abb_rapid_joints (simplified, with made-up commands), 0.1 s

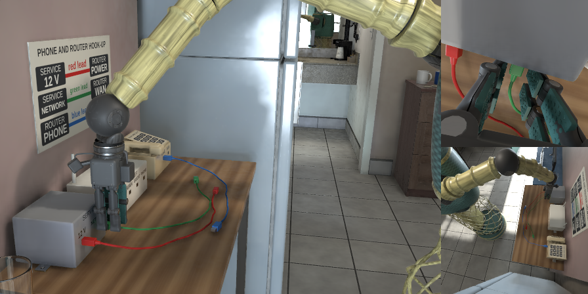R joints 113 5 25 77 -38 -45 47, 872 -73 62, 1 -1 -100, -21 -98 1, 27. Torso joints 672. Base. Camera 703 844 490, -7 -96 -28, -100 6 2
MoveAbsJ [113.3,5.0,25.0,77.3,-37.7,-44.7,46.7], v10, fine, tool0;
g_MoveTo 26.8;
Set_torso [671.9];
Set_base [0.0,0.0,0.0];

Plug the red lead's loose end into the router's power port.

MoveAbsJ [114.0,5.2,25.1,78.3,-37.9,-44.6,47.2], v40, fine, tool0;
Set_torso [672.8];
